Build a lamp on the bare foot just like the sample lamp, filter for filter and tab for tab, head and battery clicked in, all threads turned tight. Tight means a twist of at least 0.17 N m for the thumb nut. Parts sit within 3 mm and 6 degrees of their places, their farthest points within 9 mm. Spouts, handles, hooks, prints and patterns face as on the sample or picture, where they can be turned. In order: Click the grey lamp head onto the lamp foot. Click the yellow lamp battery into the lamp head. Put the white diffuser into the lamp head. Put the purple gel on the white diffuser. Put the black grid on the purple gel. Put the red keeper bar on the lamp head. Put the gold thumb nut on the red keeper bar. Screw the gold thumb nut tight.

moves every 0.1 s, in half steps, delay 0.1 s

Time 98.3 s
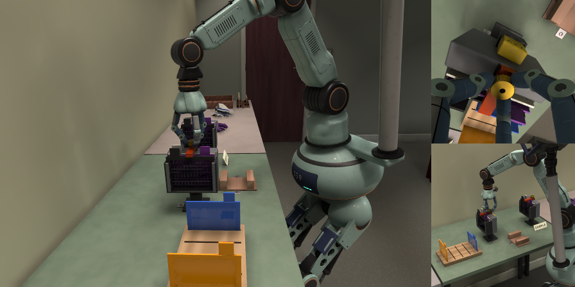C518 R481560446500600500597500477023t500480646i516509646m484510646e552459480

R500498502500610498500t500513494
R500498502498610498500i484491491
R500498502500612500500m518489490
R500498502500612500500
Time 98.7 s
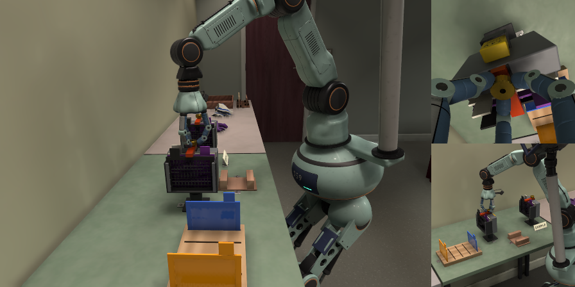C518 R481560446501600500549500413022t500481645i516510645m484510646e552459480

R500498500500610500500
R500498502500612500500
R500498502500610500500t500512495i483492491m517487490
R500498502500612500500i482494491m515485490
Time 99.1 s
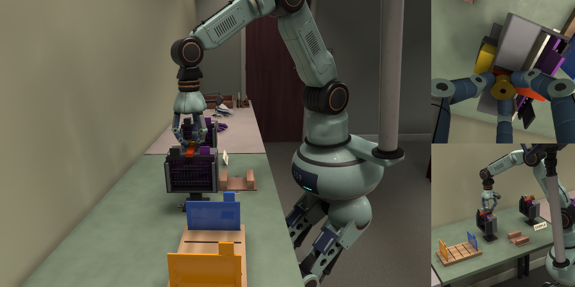C518 R481560446500600500467500405022t500481645i517508645m485512646e552459480

R500498502498612498500
R502498502498610500500i480496490m513483490
R502498500500612500500
R502498498500610500500i477500490m509482491
